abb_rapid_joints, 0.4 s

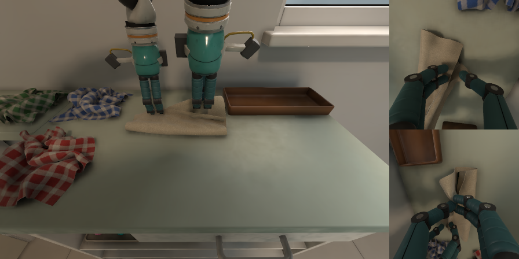R joints 87 33 -82 95 70 -77 -97, 481 -17 880, 25 0 -97, -97 1 -25, 0, tips 0 -4 141, 12 6 144, -12 6 144. L joints 87 35 -89 71 -87 71 60, 529 101 835, -1 0 -100, 99 13 -1, 19, tips 0 18 145, 12 -19 146, -12 -19 146. Torso joints 486. Base. Head 0 42. Camera 192 0 1049, 74 0 -67, 0 -100 0
T_ROB_R: MoveAbsJ [87.4,33.3,-81.9,94.9,69.8,-77.1,-96.6], vmax, fine, tool0;
T_ROB_R: g_MoveTo 0.0;
T_ROB_R: Set_thumb [0.0,-4.5,141.4];
T_ROB_R: Set_index [11.5,5.9,144.2];
T_ROB_R: Set_middle [-11.5,6.4,144.4];
T_ROB_L: MoveAbsJ [87.3,35.2,-89.2,71.1,-87.3,71.4,60.5], vmax, fine, tool0;
T_ROB_L: g_MoveTo 19.4;
T_ROB_L: Set_thumb [0.0,17.9,145.0];
T_ROB_L: Set_index [11.5,-18.7,146.1];
T_ROB_L: Set_middle [-11.5,-18.5,146.1];
Set_torso [485.7];
Set_base [0.0,0.0,0.0];
Set_head [-0.1,42.0];

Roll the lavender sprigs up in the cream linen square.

T_ROB_R: MoveAbsJ [87.1,32.7,-81.8,92.7,70.6,-76.6,-98.4], vmax, fine, tool0;
T_ROB_R: Set_thumb [0.0,11.5,132.1];
T_ROB_R: Set_index [11.5,-7.1,137.6];
T_ROB_R: Set_middle [-11.5,-8.4,137.2];
T_ROB_L: MoveAbsJ [87.6,34.7,-89.8,71.1,-89.3,70.0,59.9], vmax, fine, tool0;
T_ROB_L: g_MoveTo 19.1;
T_ROB_L: Set_thumb [0.0,19.0,145.0];
T_ROB_L: Set_index [11.5,-18.1,146.4];
T_ROB_L: Set_middle [-11.5,-17.6,146.4];
